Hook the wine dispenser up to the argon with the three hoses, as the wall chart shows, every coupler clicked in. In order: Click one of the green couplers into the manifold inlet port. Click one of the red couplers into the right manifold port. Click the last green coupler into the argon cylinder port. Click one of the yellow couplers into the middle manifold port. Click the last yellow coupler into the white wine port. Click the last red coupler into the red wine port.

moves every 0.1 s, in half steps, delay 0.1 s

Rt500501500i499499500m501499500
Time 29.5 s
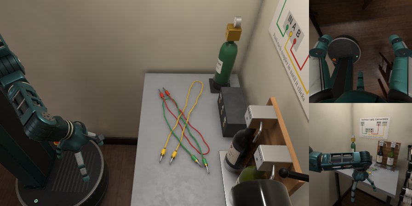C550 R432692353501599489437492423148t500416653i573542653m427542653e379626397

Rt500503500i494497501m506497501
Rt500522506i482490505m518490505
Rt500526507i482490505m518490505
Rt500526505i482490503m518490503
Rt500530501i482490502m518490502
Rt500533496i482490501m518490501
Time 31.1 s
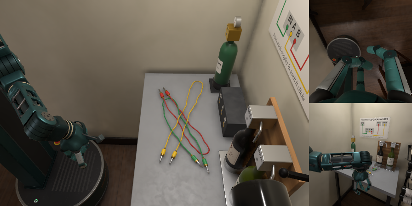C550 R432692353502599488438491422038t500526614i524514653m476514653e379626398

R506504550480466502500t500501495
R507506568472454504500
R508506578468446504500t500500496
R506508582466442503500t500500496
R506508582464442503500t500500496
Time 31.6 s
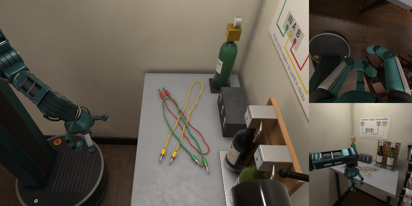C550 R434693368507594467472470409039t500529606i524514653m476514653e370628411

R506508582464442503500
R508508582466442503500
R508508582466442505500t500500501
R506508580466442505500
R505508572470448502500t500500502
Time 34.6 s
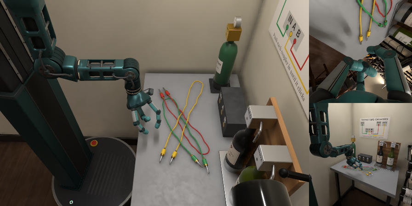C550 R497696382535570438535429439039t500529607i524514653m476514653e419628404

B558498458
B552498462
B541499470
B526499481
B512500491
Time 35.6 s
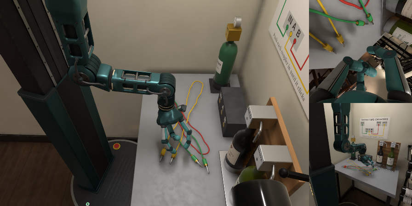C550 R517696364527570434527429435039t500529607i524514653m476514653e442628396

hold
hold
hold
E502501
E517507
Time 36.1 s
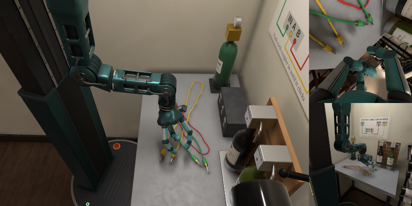C550 R517696364527571434527429435039t500529607i524514653m476514653e442628396

E541516
E561523
E562524
E543517
hold
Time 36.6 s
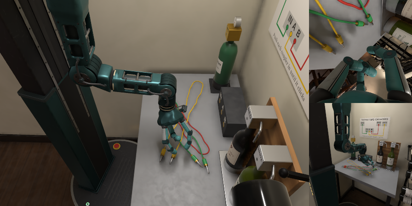C550 R517696364527571434527429435039t500529607i524514653m476514653e442628396

hold
hold
hold
hold
hold
R510500499
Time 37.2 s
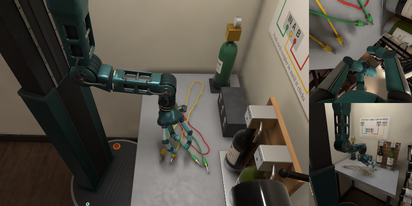C550 R517696364527571434527429435039t500529607i524514653m476514653e442628396

R522502500
R544504501
R562508500500498500500
R578510499
R580514500502498500500
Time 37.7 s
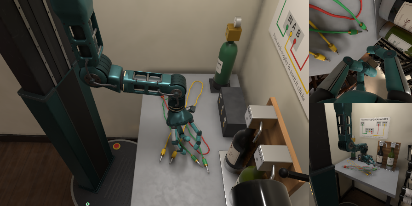C550 R530698364527570434527429435039t500529607i524514653m476514653e455628395

R566522501502498500500
R544532501
R524530500500498500500
R510520501
R502510500
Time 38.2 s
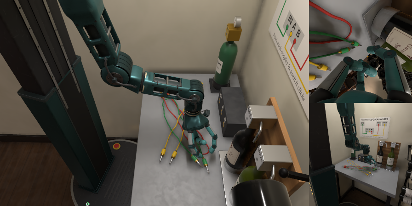C550 R541704364528571435528429435039t500529607i524514653m476514653e468627394

hold
R500500500
hold
R500502500
R504508498
R510516497500498500500
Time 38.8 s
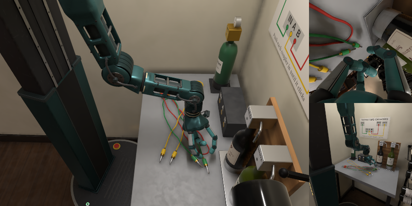C550 R541705364528571435528429435039t500529607i524514653m476514653e469626394

R518528495500496500500
R520540495500496500500
R514540495
R504534500
R498526500
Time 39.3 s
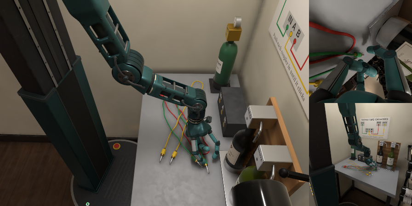C550 R545714362530570435530429436039t500529607i524514653m476514653e478624393

R496520500
R492510497m500500499
R487504493m501500499
R485502493
R492500497
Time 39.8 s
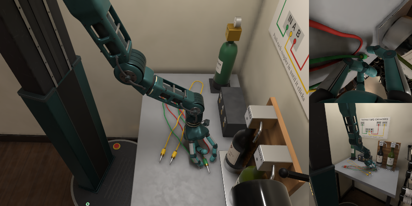C550 R543717361530571436530429436039t500529607i524514653m477513652e478624393

Rm499500501
hold
R500500500
hold
hold
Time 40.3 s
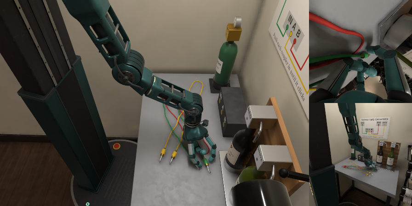C550 R542717361530571436530429436040t500529607i524514653m476514653e477624393

hold
hold
hold
hold
hold
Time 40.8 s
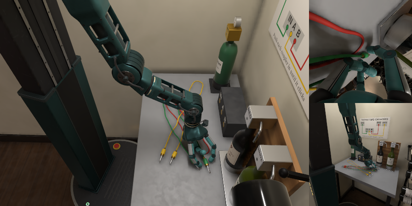C550 R542717361530571436530429436039t500529607i524514653m476514653e477624393

hold
hold
hold
hold
hold
hold
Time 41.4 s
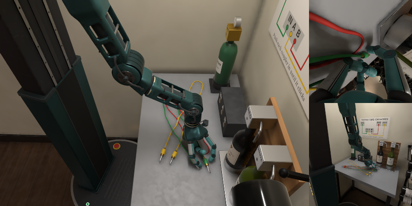C550 R542717361530571436530429436039t500529607i524514653m476514653e477624393

hold
hold
Ri493496501m507496501
Ri484491493m516491493
Ri484491493m516491493
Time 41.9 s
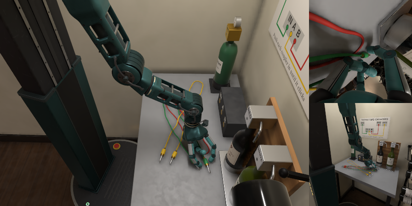C550 R542717361530571436530429436036t500529607i521512654m479512654e477624393

Ri485491492m515491492
Ri485492491m515492491
hold
hold
hold
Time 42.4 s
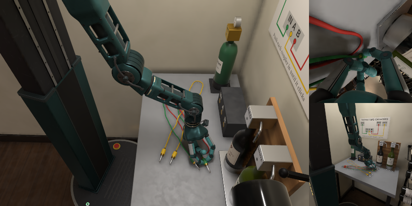C550 R542717361530570436529429436023t500529607i513508649m486508650e477624393

hold
hold
R498494500
R498484500502498500500
R500466502500492500500
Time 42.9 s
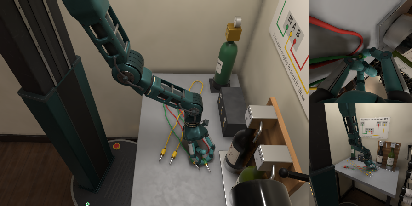C550 R542716361530571436530429436023t500529607i513508649m486508650e475625393

R499452510500486500500
R498452530500476500500
R496464550500470500500
R495478567498466500500
R497490574498464500500
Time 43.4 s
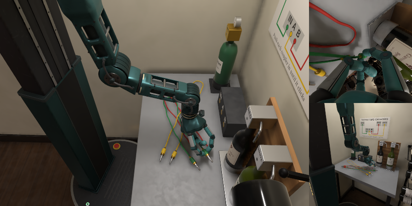C550 R542705369542571443541430442023t500529607i513507649m486508650e463628395

R497496576500464500500
R495496577500464500500
R495496577500464500500
R497496578500464500500
R497494578502464500500
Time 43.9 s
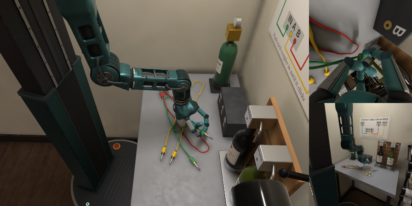C550 R542704390558571459558429460023t500529607i513507649m486508650e457628397

R497494576502464500500
R497496574500464500500
R497496576500464500500
R499496574502464500500
R501496570502466500500
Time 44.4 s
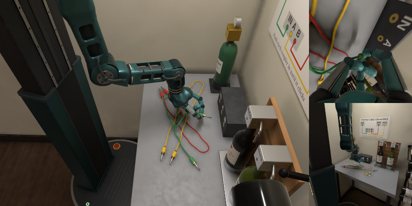C550 R542703411568571480568429481023t500529607i513507649m486508650e456628397

R508496558500472500500
R515496545500478500500
R516498529500484500500
R513500515502490500500
R508500505
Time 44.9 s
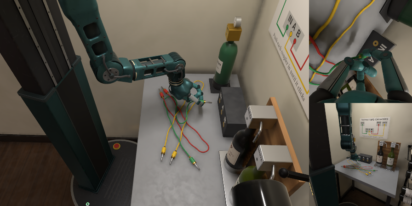C550 R545702424571570495570429495023t500529607i513507649m486508650e460628399

R502498500500498500500
hold
hold
R504506504
R509512509500498498500
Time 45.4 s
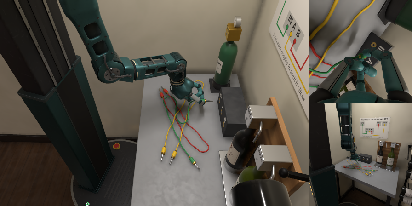C550 R545702424571570497570429496023t500529607i513507649m486508650e460628400

R515520519500496496500
R520526525500496494500
R526522522
R529514514500498498500
R530506504
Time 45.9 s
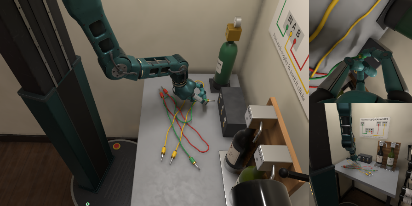C550 R551707429573568498568427498023t500529607i513507649m486508650e468626404

R528502498
R528500498
R528498500
R528498500
R530498500
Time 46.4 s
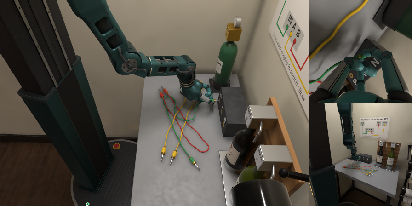C550 R558708429573568498568427499023t500529607i512507648m486508650e475624406

R534500500
R538500499
R542498501t500500498
R542498501
R532500500t500500499
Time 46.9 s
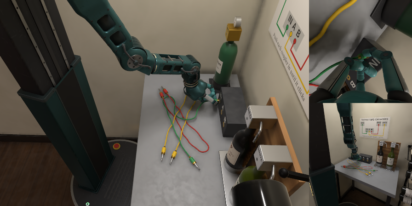C550 R562708429573568498568427499023t500529606i512507648m486508649e481622408

R524498500t500500501
R514498501
R506496502
R500498502
R496498500
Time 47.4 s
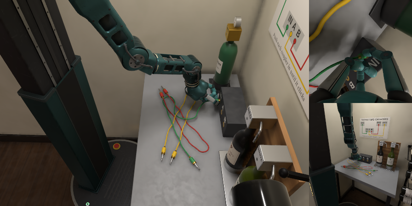C550 R562708429573568498568427499023t500529606i513507648m486508649e479623407

R496498500
hold
Rt500500499
R498500500
Ri500500498m501500498
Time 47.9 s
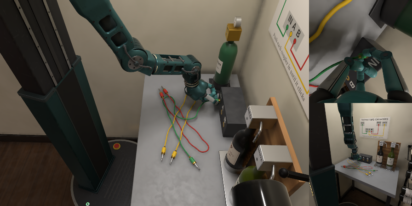C550 R562708429573568498568427498023t500529605i513507649m486508649e478623407

Rt500500501i507504499m493504499
hold
Ri507504498m493504498
Rt500500498i510506501m491505501
Ri506503503m495503503
Ri501501503m499501503
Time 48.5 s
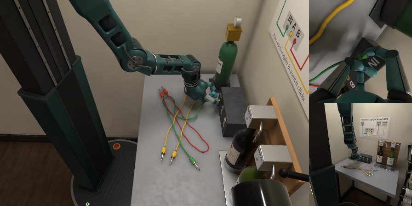C550 R561708429573568498568427499039t500529605i523513647m476514648e478623407

Ri498499503m501499503
Ri499499503
Rt500500501
hold
Rt500500502
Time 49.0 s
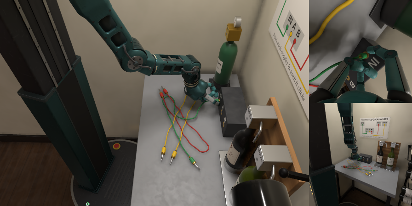C550 R562708429573568498568427499040t500529605i524514652m476514652e478623407

hold
hold
R494494500
R484484499500496500500
R472474500500484500500
R460466501500470500500
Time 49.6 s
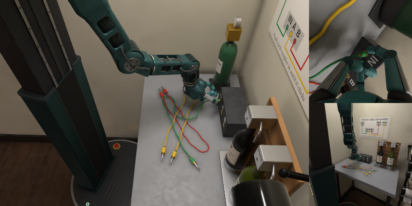C550 R558705429573568502568427502040t500529606i524514653m476514652e473625405

R452468501500456500500
R446474506500446500500
R443484514500440502500
R443494518500440502500
R445498520500440500500
